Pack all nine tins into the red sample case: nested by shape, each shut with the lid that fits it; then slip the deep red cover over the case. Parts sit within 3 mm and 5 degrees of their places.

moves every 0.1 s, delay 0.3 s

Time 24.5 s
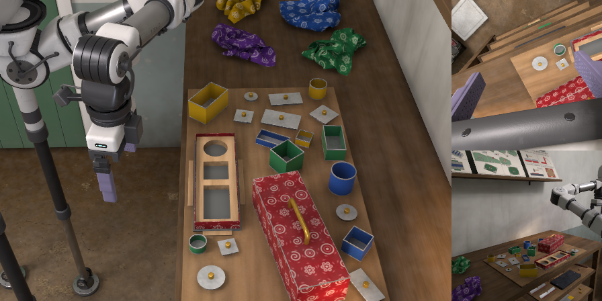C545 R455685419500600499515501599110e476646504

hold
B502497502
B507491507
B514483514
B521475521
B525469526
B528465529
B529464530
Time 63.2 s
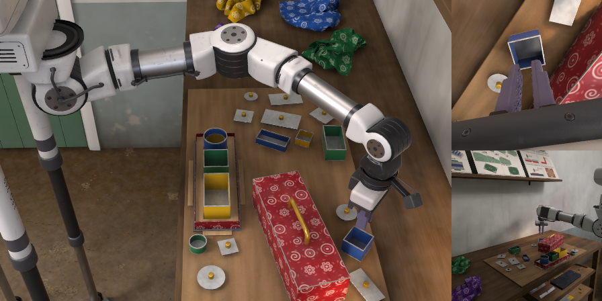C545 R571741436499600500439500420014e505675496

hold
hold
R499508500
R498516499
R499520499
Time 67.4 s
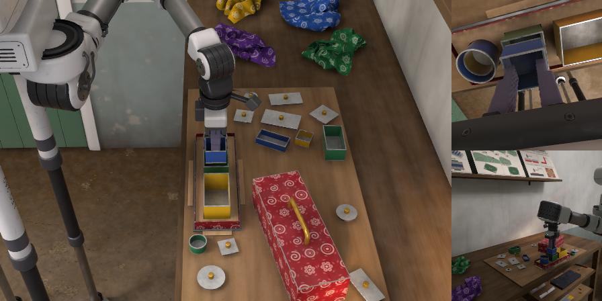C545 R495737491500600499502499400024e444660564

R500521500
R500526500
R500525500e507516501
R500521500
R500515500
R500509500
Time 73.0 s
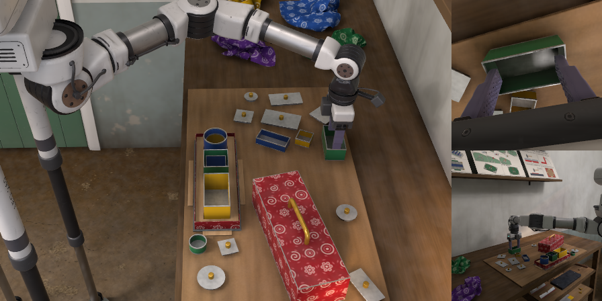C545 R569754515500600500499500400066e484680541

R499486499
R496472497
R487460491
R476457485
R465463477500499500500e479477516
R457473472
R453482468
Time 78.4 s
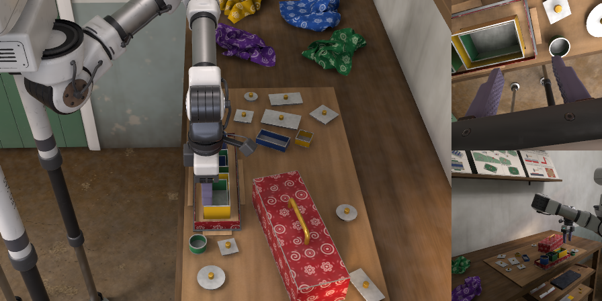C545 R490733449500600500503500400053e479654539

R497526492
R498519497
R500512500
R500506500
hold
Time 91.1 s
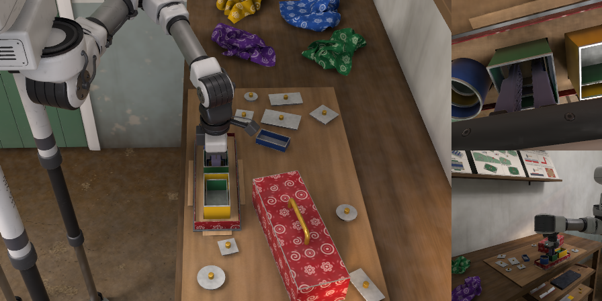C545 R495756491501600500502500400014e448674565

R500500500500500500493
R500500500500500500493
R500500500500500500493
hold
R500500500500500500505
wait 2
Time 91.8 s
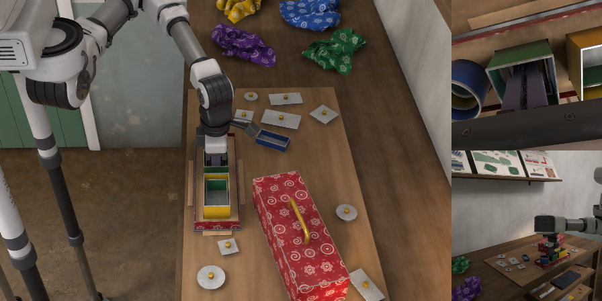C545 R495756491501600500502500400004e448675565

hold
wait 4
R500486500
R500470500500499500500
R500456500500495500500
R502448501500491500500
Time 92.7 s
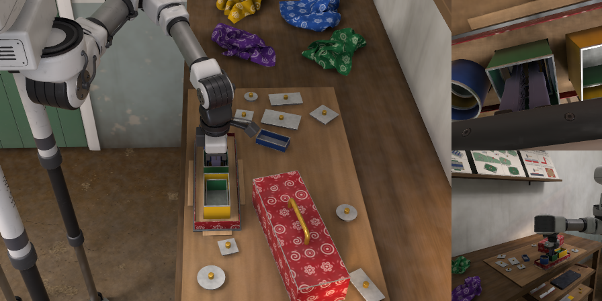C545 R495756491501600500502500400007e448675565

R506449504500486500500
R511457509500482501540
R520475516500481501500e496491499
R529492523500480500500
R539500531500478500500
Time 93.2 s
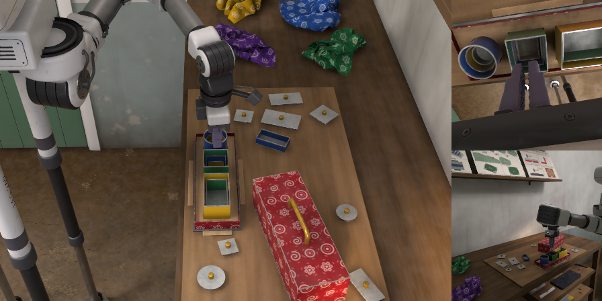C545 R496736491501600500512500401007e444662565

R545500536500475500500
R546500537500474500500
R544501535500476500500
R535505529501480500500
R525512520501483500500
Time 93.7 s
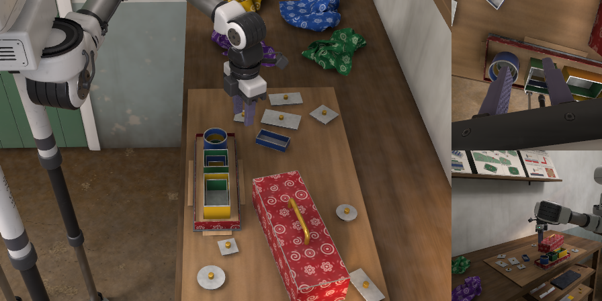C545 R513726505500600500554499416046e444660564

R516526512501482499500
R509539507501481499500
R504540503500485500500
R501533501500490500500
R499523500501494499500
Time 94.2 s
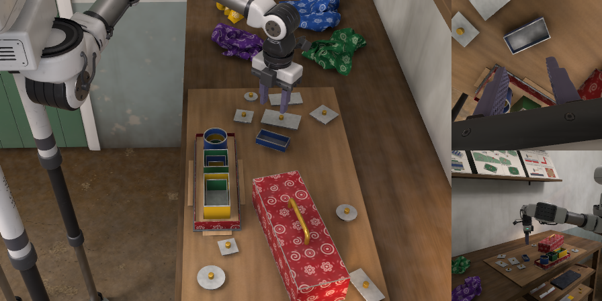C545 R530732519500600500582500442047e451662562

R499515500
R500508500500500500500
hold
hold
hold
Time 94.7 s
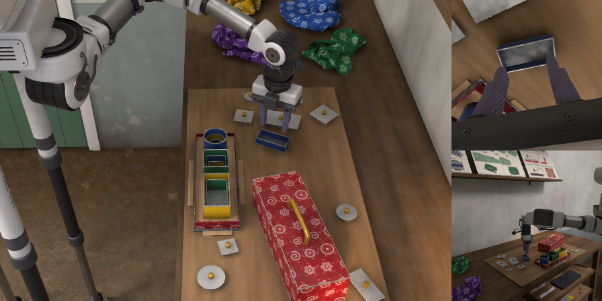C545 R531748520500600500591500458047e454669562

R500507500
R500516500
R500519500
R500518500
R500514500e501511501
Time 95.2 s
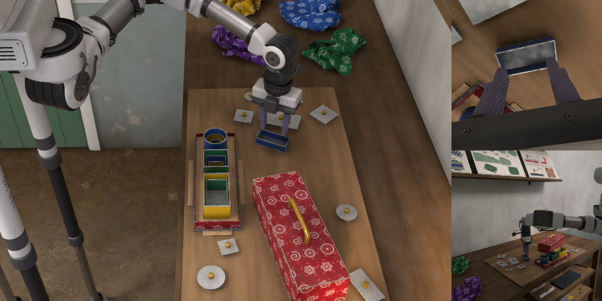C545 R531751520500600500590500457047e454670562

R500509500500500500512
hold
R500501500
hold
hold
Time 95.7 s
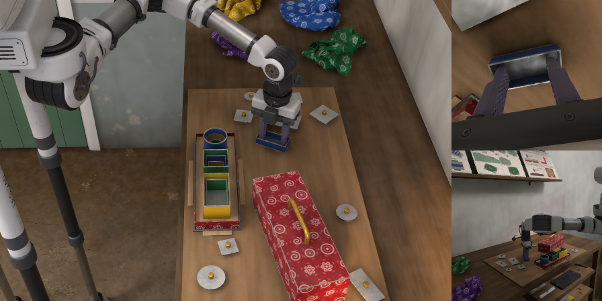C545 R531759520500600500590500457047e455675562

hold
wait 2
R499487499500504500500
R498472496500508500500
R491462485500515500500
R483460473500522500500
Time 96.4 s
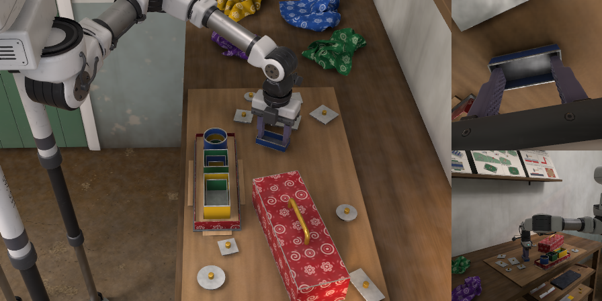C545 R531759520500600500590500457056e455675562

R475468463500525500500
R470479456499526500500
R468489452499526500500
R468495450500526501500
R468499450500526501500
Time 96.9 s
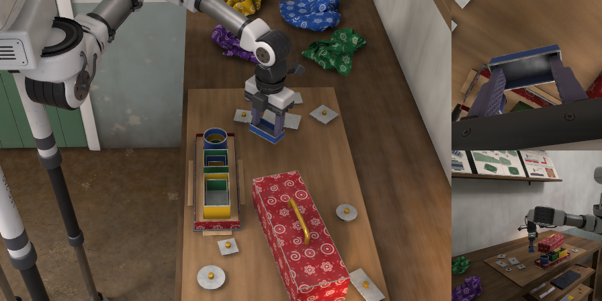C545 R524741509501600500572500431056e453665562

R468501451499525501500e521503489
R470502455499523500500e522504488
R473503460500521500500e524503486
R478504467500517500500
R484506474499513501500
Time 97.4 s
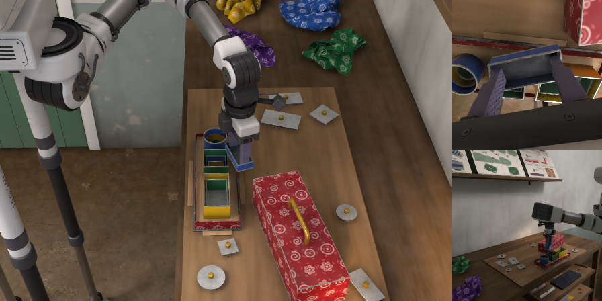C545 R506738482500600500531500405056e460663558

R491508485499507501500
R496509494
hold
hold
R500500500
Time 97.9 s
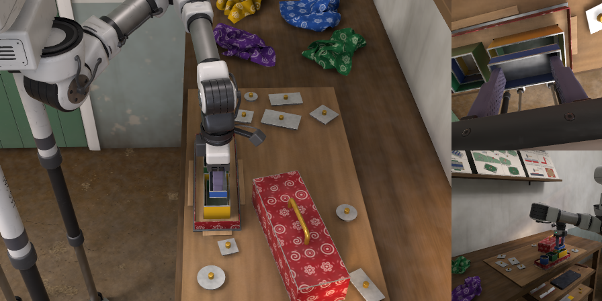C545 R496741466500600500503500400056e470664551

hold
R500502500
R500510500
R500518500
R500523500
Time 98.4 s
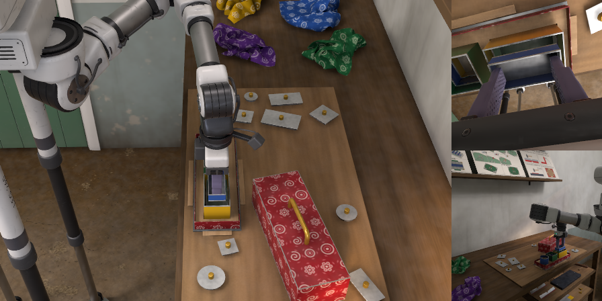C545 R496742466500600500503500400056e471665551

R500525500
R500521500
R500514500
R500508500
R500504500
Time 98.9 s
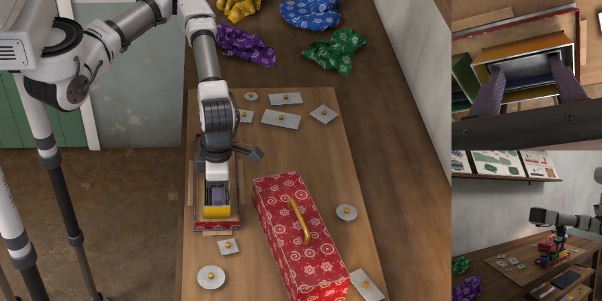C545 R496753466500600500503500400056e473670550

hold
hold
R500500500500500500490
R500500500500500500490
R500500500500500500490
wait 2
R500500500500500500504
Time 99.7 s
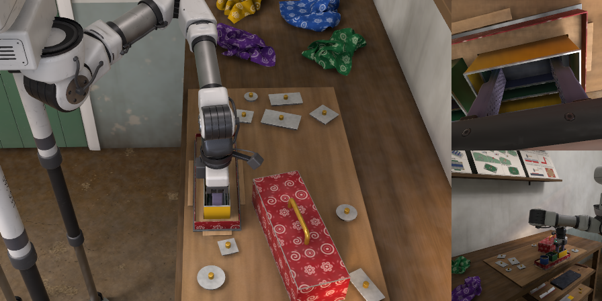C545 R496756466500600500503500400056e474672550

hold
hold
hold
hold
hold
R500486500
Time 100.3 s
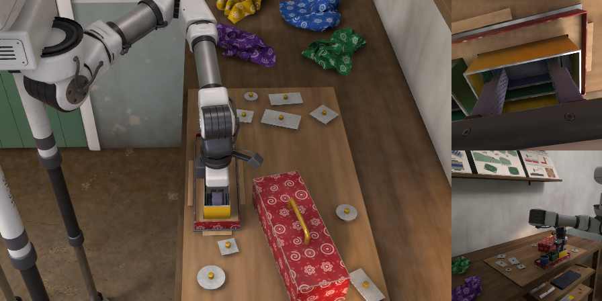C545 R496756466500600500503500400050e474672550

R500472500
R500465501
R501465505
R505472521
R509481539500500500473
R512489551e454501528
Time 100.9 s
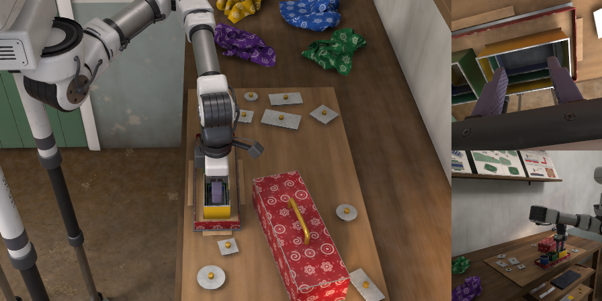C545 R496746466500600500503500400050e472667551

R513495557
R513499558
R513500558
R513500559
R513500559
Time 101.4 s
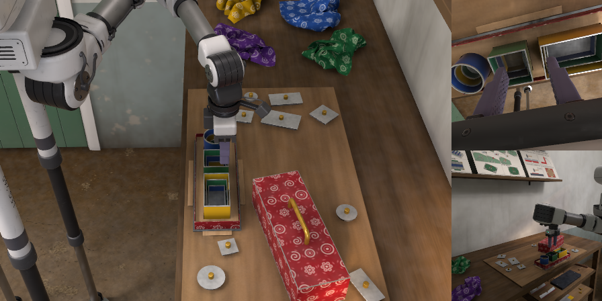C545 R501736487500600499503499400040e451664562

R513500559
R513501559
R514501559
R514500559
R513501558
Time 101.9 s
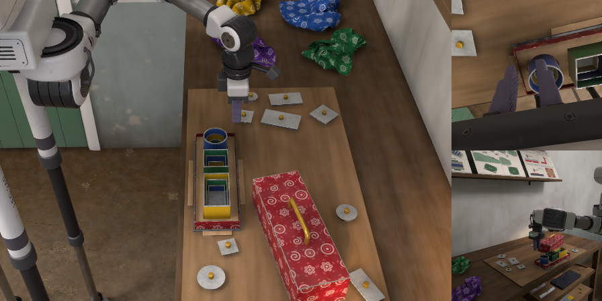C545 R508736519500600500503500400023e433665568

R513504557
R512510553
R510515545e503516502
R507521530e506516501
R505525515e504515501
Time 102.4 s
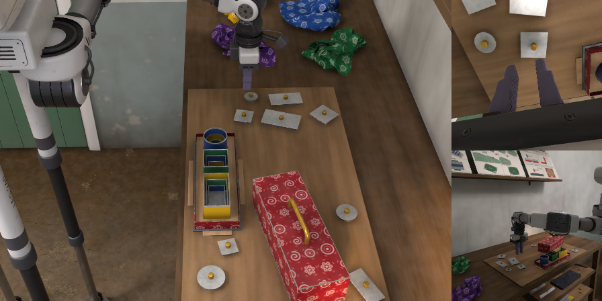C545 R514737549500600500503500400023e427668570

R503521505e503513501
R501514501e502505500
R500508500e500502500
hold
hold
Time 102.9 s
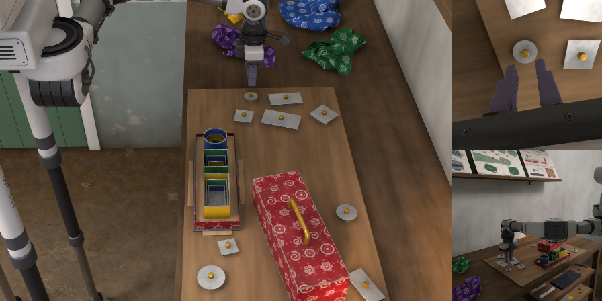C545 R518748566500600500503500400023e429676570

hold
R500508501
R500516501
R501519501
R501517500
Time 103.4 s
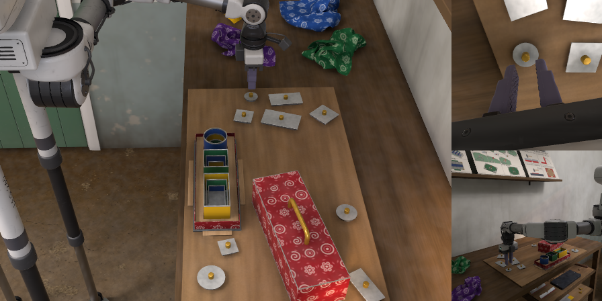C545 R518750566500600500503500400023e429677570

R500513500
R500509500
hold
R500501500
R500500500500500500477
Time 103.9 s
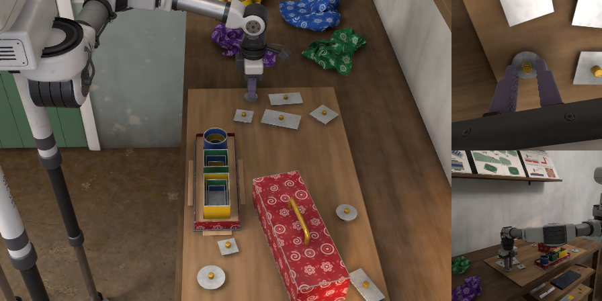C545 R518758567500600500503500400023e430681571

hold
hold
hold
hold
hold
hold
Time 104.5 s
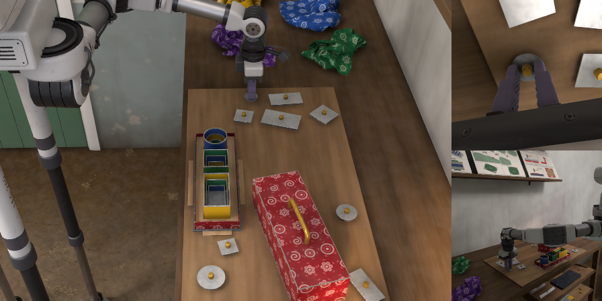C545 R518759567500600500503500400012e430682570

hold
R500486499
R499470497500500501500
R495457491500500503500
R491451482499500504500
R487455470499500504500
R483464459500500504500
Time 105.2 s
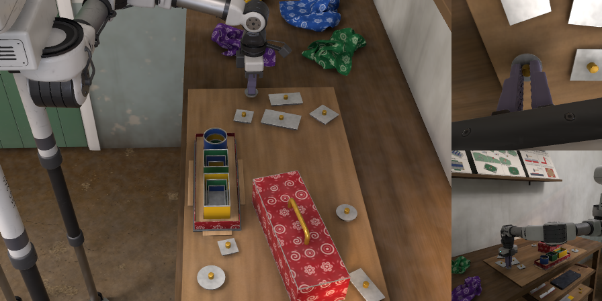C545 R518753566500600500503500400010e430678570

R479477451500500504500
R477488446499500504500
R477496444499500504500e503494498
R477501444499500504500e507497498
R477507444499500504500e512499498
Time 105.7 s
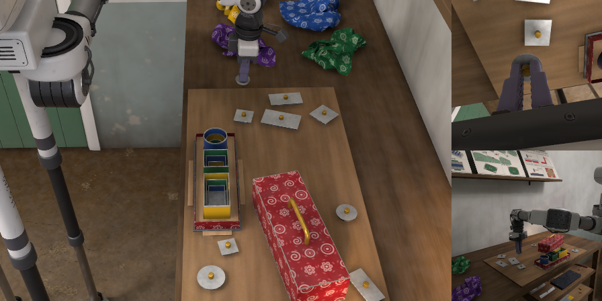C545 R510732548493600501503501400010e427664569

R478513447500500504500
R482523459500500504500
R488530472499500503500
R494530485
R498526495
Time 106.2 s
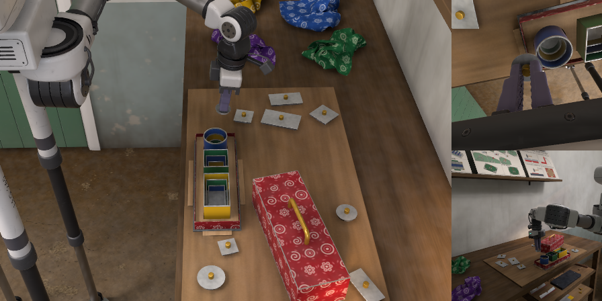C545 R499733521487599500503501400010e432662568

R500519500
R500514500
R500508500
hold
hold
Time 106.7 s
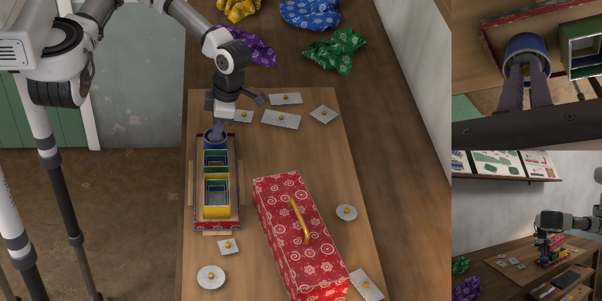C545 R495748511484599499503500400010e437668568

hold
R500502500
R500504500
R501504500
R502502500
R501502500500500496500
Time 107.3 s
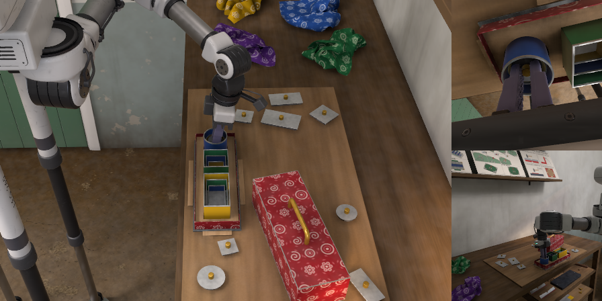C545 R495751511484599499503500400010e438669568

R500503500501500492500
R498503500501500490500
R498503500500500490510
R499502499500500492504
hold
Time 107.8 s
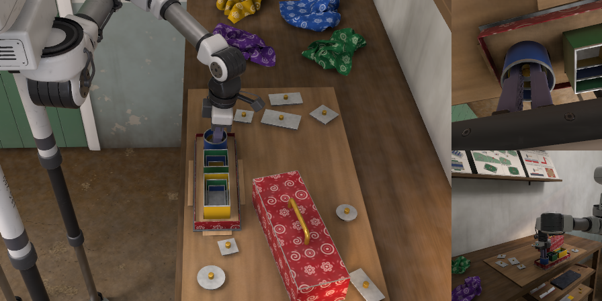C545 R495752511492600500503501400010e436670568

hold
hold
hold
R500500500500500500491
hold
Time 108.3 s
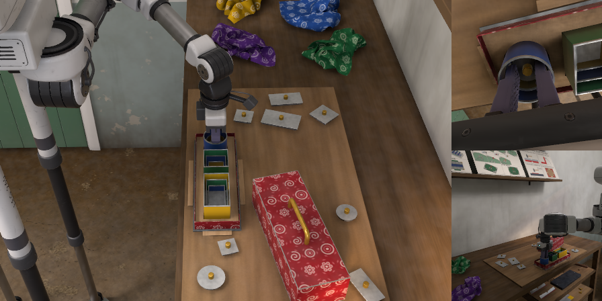C545 R495753510501600501503501400020e431671570

R500500500500500500496
R499500500500500500503
hold
hold
R500498500
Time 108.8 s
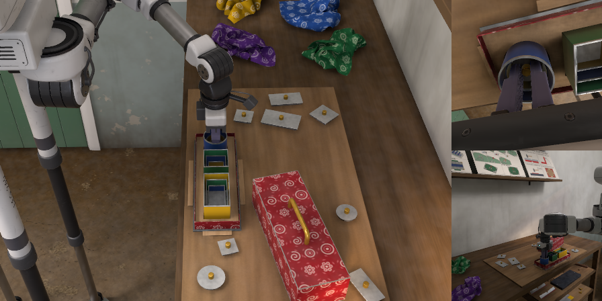C545 R495753510501600501503501400011e431671570

R501488501
R501477500
R500473498
R500476493
R502485478500499500500e517496496
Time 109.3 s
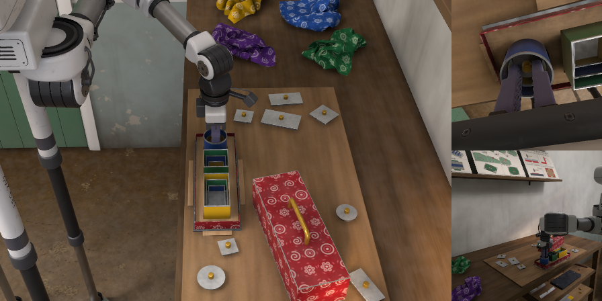C545 R495751510501600500503500400015e430669569

R504494462500498501500
R505499450500498501500
R506500444500497500509
R506500442500497500500
R506500442499497500500
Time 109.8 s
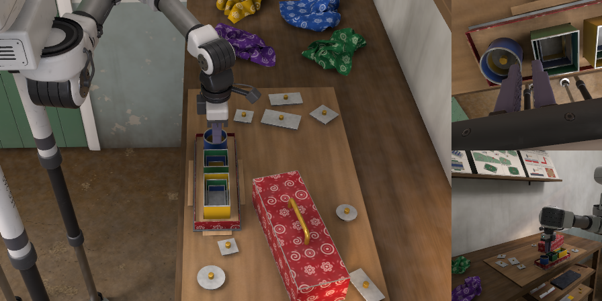C545 R496740498500600501505501400015e437665567

R506500442499497500500
R506500442500497500500
R506500442500497500500
R506500443
R505502448499498499500
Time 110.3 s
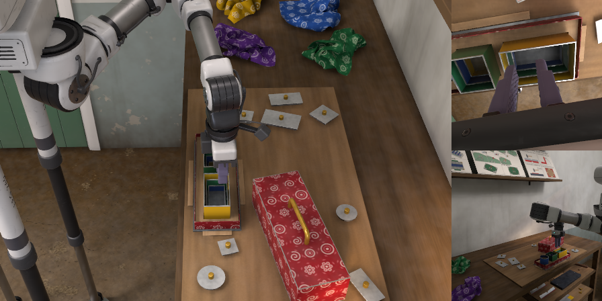C545 R499740466500600500511500401024e468664552

R504505455499497499500
R503513470e520512473
R502520484500499500500
R501519494
R500514499
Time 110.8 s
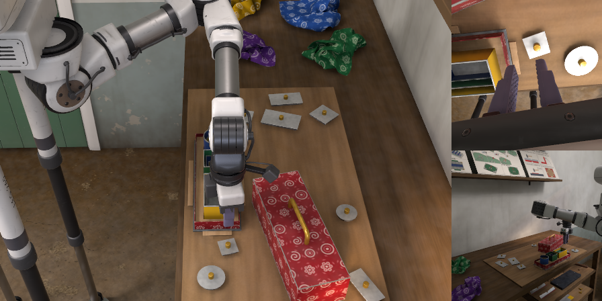C545 R501742440500600500515500401024e491664528

R500507501
hold
R500500500
hold
R500501500
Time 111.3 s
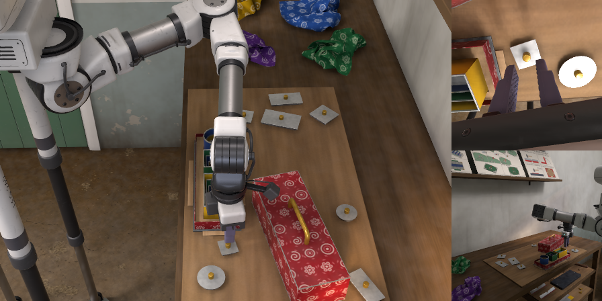C545 R502750436500600500516500401024e495670523

R500508500
R500515500
R500518500
R500517501
R500513501
R500509500
R500505500
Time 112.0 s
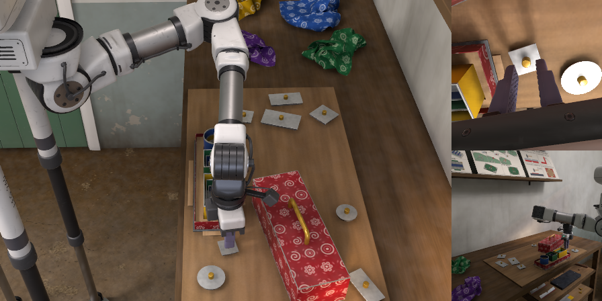C545 R502755436500600500516500401024e496673523

hold
hold
R500500500500500500477
hold
hold
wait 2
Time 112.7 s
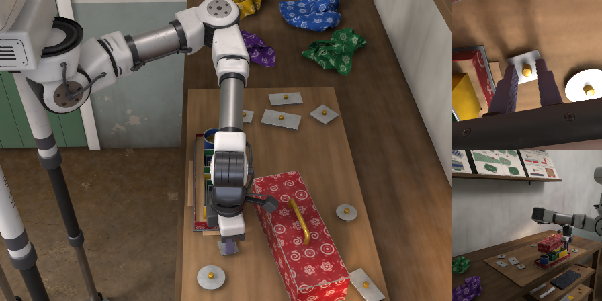C545 R502759436500600500516500401024e496675522

hold
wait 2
R500486500500501500500
R500471502500502501500
R499458508501503502500
R498450515502504503500
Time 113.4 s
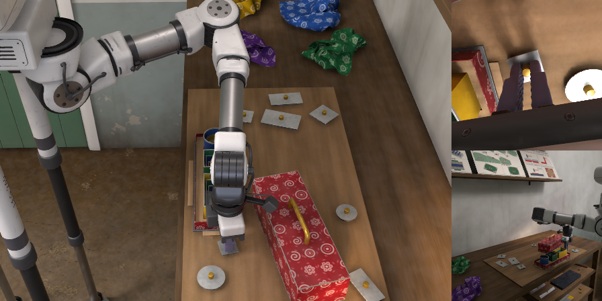C545 R502759436500600500516500401010e496675522

R496452527502505503500
R494460538503505503500e473481533
R493472548503505504500e467490540
R493484555502505504500
R493494558502505504500
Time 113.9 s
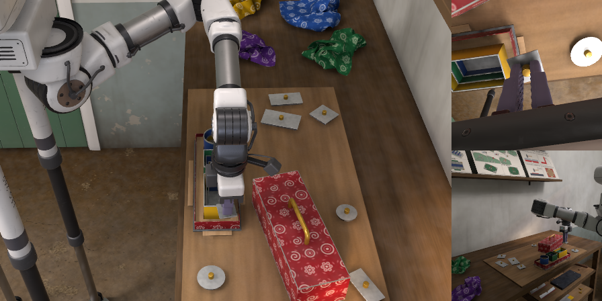C545 R501737443497600502510502400010e489662530

R493501559502505503500
R493510557502505503500
R493518553502505503500
R495526539502505503500
R497532525502504502500
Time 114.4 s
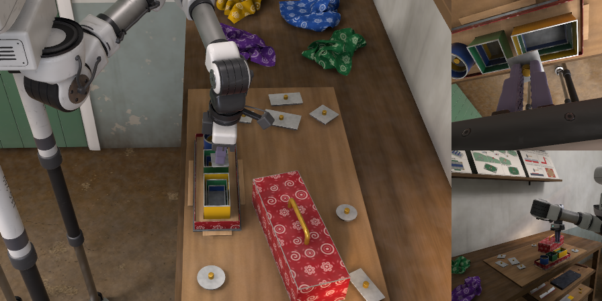C545 R497730476492599507499507400010e468660552

R499531511e499517504
R499526503
R500519500500500500500
R500513500
R500507500
